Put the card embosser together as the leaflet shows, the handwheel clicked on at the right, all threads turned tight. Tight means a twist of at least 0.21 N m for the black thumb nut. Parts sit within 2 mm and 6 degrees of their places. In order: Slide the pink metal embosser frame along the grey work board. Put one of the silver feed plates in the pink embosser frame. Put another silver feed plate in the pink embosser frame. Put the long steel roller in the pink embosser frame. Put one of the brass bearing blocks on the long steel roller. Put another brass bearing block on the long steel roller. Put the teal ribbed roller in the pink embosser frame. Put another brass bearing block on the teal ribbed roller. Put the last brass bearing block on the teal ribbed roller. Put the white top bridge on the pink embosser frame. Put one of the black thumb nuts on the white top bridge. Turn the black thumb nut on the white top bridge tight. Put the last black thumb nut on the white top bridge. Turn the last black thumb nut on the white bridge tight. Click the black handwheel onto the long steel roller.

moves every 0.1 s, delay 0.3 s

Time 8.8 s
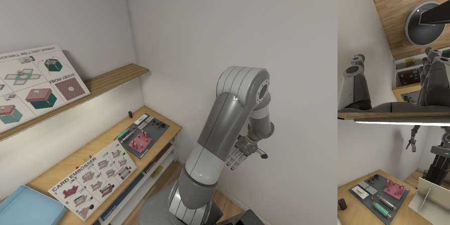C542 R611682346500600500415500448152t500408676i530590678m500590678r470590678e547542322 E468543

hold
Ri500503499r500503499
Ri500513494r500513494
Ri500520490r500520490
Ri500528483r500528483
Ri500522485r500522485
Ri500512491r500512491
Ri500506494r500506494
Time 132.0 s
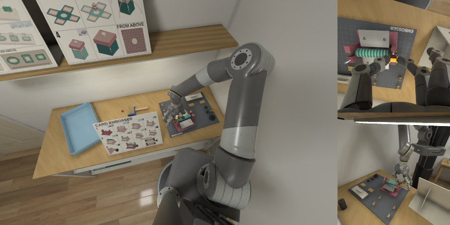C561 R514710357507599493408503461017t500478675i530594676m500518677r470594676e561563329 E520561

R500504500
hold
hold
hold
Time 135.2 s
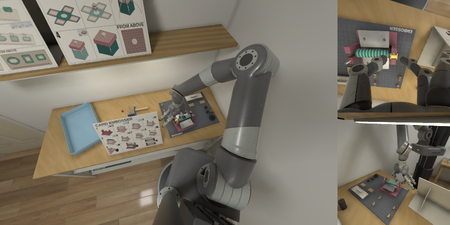C561 R514709357503600491408500461034t500470676i530622659m500527678r470625657e565564329 E520561

R539489528501539500500
R544488531502545500500
R546489531502547500500
R546494528501547500500e519500492
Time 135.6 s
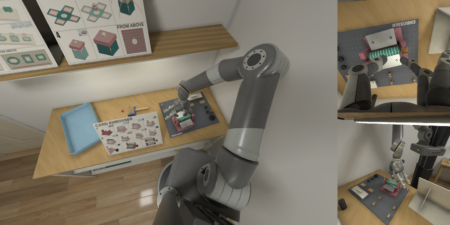C561 R526705366500600492400500505034t500470676i530622659m500527678r470625657e572562325 E520561

R547501525501547499500e515503495
R547512520501547498500e510507500
R546521514501546498500
R545529510501547498500
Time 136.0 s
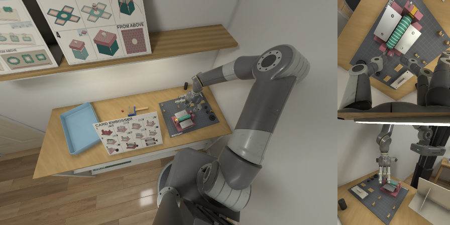C561 R544702377496600495423500564034t500470676i530622659m500527678r470625657e578560322 E520561

R546532509501547498500
R545533508501546497500
R544533508501545497500
R537530507501538498500
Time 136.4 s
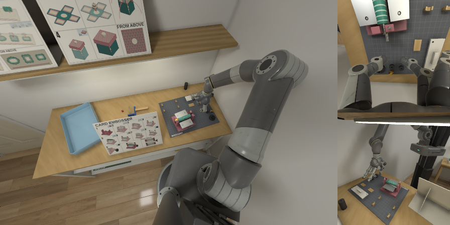C561 R567714384497600499495501600034t500470676i530622659m500527678r470625657e583568325 E520561

R529525505500530499500
R518517503500519499500
R509510501501509499500
R502505500
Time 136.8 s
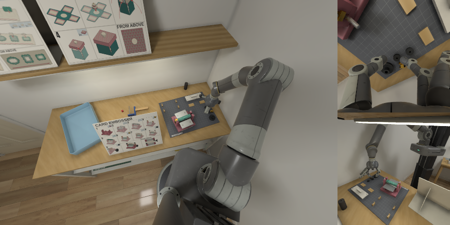C561 R584727387499600499552501585034t500470676i530622659m500527678r470625657e584578329 E520561

R500502499500500499500
R500501500
hold
hold
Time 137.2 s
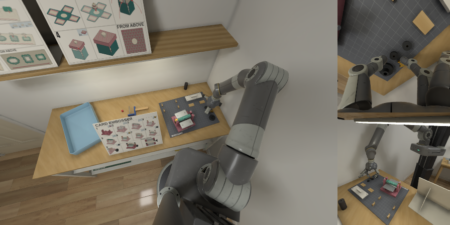C561 R587730387500600500559500580034t500470676i530622659m500527678r470625657e584580330 E520561

hold
R500504500
R501509500
R501512500
R500512500501499500500t500505500i500502498m500497501
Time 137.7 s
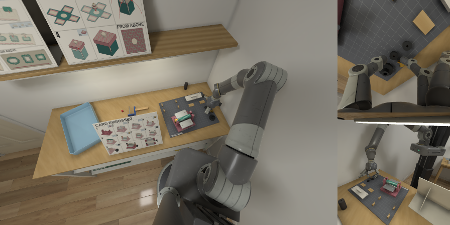C561 R587730387500600500559500581034t500470676i530622659m500527678r470625657e584580331 E520561

R500508500m500496501
R500503500t500506500m500495500e506504499
R500501500t500505500i500503497m500494500e504502499
Rt500503499i500503497m500495498
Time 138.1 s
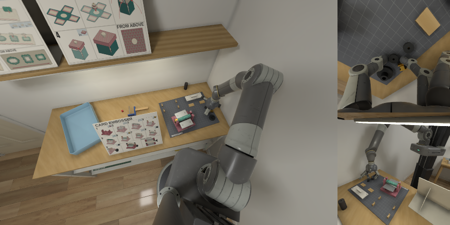C561 R587735387500600500559500581031t500472676i530622660m500526678r470625657e584584332 E520561

Rt500506498i500500499m500490497r500497503
Rt500509496i500496503m500485494r500492507
Ri500493505r500491508
Rt500510497i500494504m500485495r500491507
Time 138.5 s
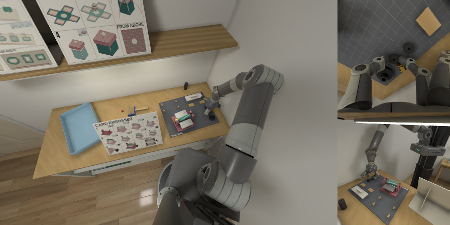C561 R587736387500600500558500581024t500476676i530621661m500523678r470624657e585585332 E520561

R500499500i500497502r500491506
R499494500500501500500i500499500r500493505
R497488499500502500500m500486495r500492505
R494488499500502499500r500492505
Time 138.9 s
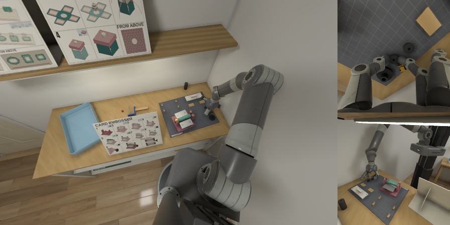C561 R587736387500600500558500581021t500477675i530608670m500521678r470614666e585585332 E520561

R492493498500503499500
R491502498500503499500i500505497r500495503
R492509499500503499500
R495510499
